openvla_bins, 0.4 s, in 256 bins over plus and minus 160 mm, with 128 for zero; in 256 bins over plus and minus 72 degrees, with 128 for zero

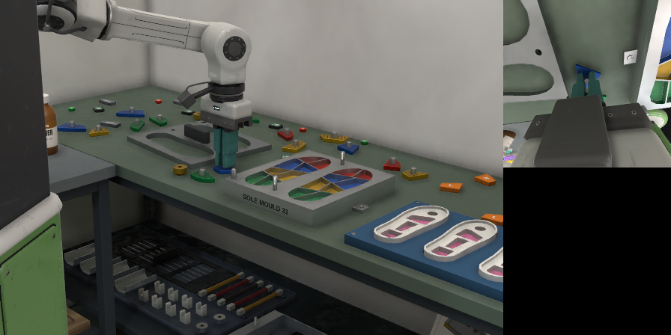R -50 -16 1576, -2 94 33, 71 25 -66, 10. Base. Camera 531, 1 -94 -33

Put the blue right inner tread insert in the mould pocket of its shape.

129 114 123 128 128 128 0 128 128 128
